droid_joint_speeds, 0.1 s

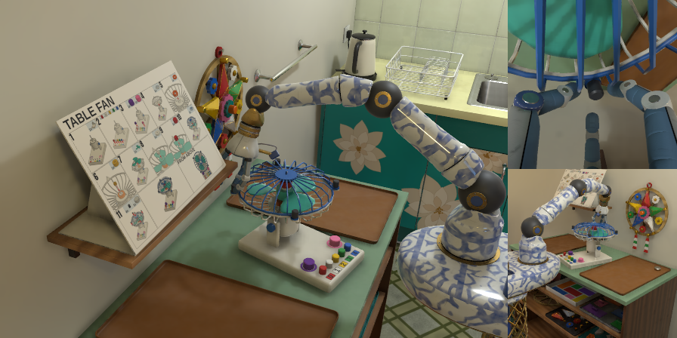R joints 8 50 26 56 -5 64 -77, 701 117 224, 18 29 -94, 5 95 30, 40, tips 0 -24 147, 24 15 148, -28 16 147. Torso joints 543. Base. Camera 95 1341 1007, 35 -81 -47, -91 -41 2

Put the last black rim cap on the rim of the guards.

[0.01, 0.00, 0.00, 0.00, 0.00, 0.00, -0.01, 0.55, 0.000, -0.033, 0.001, 0.009, 0.005, -0.002, 0.000, 0.000, 0.000, 0.000, 0.000, 0.000, 0.00]
